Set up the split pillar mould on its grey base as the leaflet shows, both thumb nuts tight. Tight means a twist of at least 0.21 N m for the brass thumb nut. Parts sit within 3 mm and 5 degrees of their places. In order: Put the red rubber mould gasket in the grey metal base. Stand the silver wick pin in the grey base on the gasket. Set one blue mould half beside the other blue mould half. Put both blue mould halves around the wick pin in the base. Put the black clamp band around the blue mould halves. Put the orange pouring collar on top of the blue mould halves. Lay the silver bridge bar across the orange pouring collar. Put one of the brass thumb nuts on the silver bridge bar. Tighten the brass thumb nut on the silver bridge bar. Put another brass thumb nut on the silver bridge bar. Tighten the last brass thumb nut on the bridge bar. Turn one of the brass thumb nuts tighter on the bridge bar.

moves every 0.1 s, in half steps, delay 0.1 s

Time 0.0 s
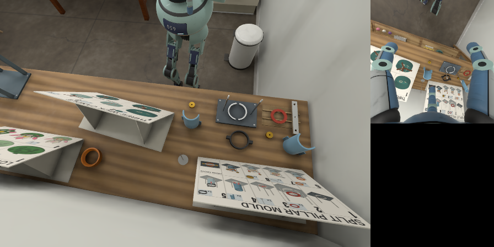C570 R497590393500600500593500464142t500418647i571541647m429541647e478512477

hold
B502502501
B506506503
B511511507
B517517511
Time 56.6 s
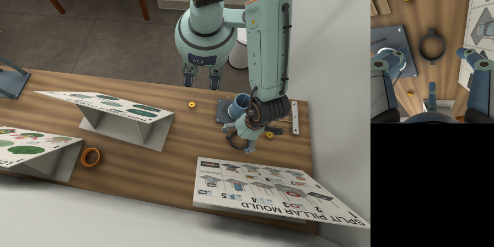C570 R548663296500600501430500429108t500438647i553531647m446531647e529541358

hold
hold
R501500502
hold
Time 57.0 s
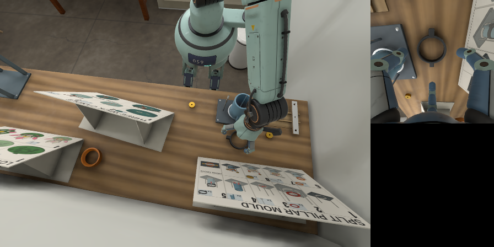C570 R548665297499600500431499428108t500438647i553531647m446531647e530542357

hold
hold
R500514500501498497500
R501532502
R501550502
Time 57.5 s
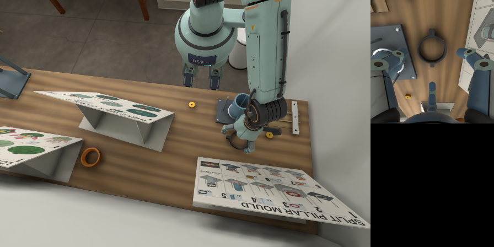C570 R548666297500600500431500428108t500438647i553531647m446531647e530543357

R501556502
R500548500
R500532500
R500516500
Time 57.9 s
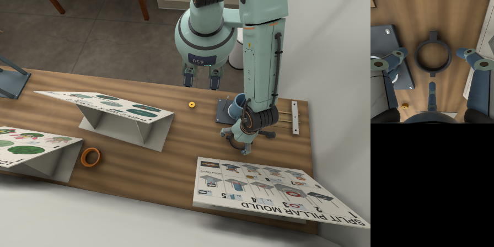C570 R548676297500600501431501427108t500438647i553531647m446531647e531548352

hold
hold
hold
Rt500515500i490494500m510494500
Rm511494500
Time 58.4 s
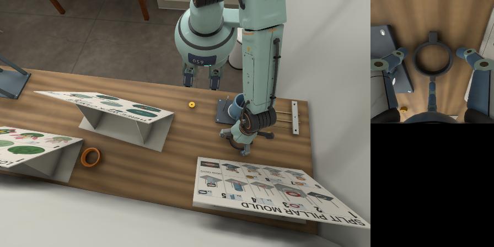C570 R548678297500600500431501427108t500438647i553531647m446531647e531550351

Ri490494500m510494500
Rt500504500i490494500m510494500
Rt500493500i497498500m503498500
Rt500498500i493495500m507496500
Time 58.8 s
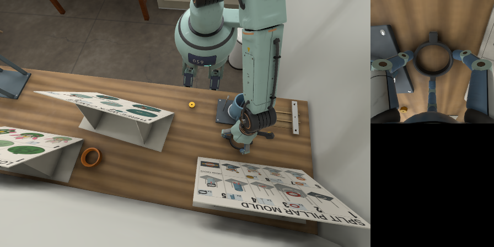C570 R548678297500600500431501427087t500450647i545526647m455526647e531550351

Rt500503500i489494499m511495499
Ri488494499m511495499
R500490500t500509499i485493498m514493498
R500474500
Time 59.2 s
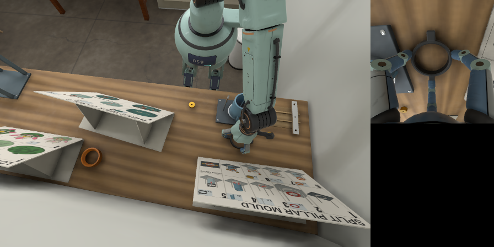C570 R548678297500600500431501427086t500447647i544524647m457524647e531550351

R499456498500508500500m514494498
R500440494500522500500
R499434492500530500500
R499436492500534500500
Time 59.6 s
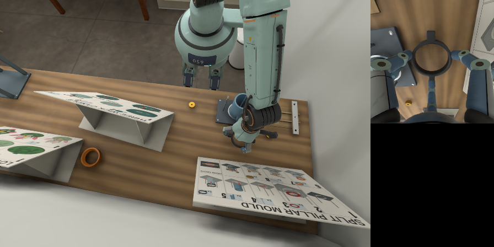C570 R548669296501600500426501433085t500447647i544524647m457524647e530545355

R500438494500536500500
R501440497500538500500
R501442502501538502500
R502440506501538502500
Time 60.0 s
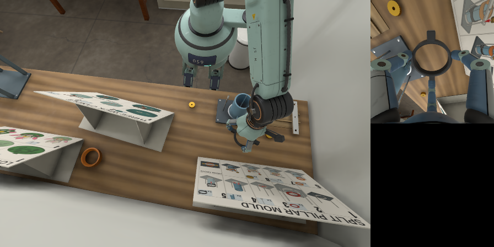C570 R548656295501600500411501455085t500447647i544524647m457524647e528539360

R502442512500536500500
R502444520500536500500
R504446526500538500500
R506450532502536499500
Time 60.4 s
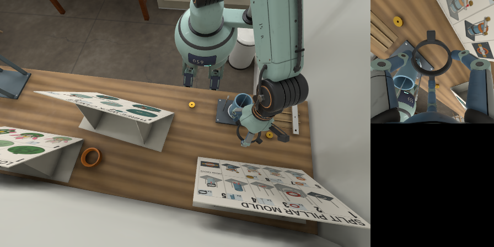C570 R549643298500600499402500482085t500447647i544524647m457524647e527532368

R506456538502536499500
R505460542500538500500
R505466549501538502500
R506472553501536502500
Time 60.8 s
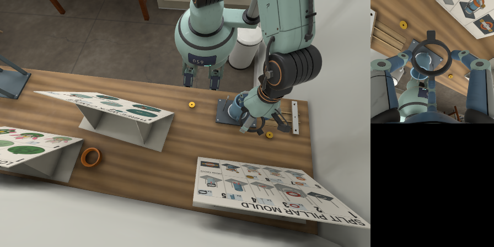C570 R550633306500600499401500510085t500447647i544524647m457524647e525526377

R506480557502536499500
R504486558502536499500
R504492559500538500500
R504498559500538500500
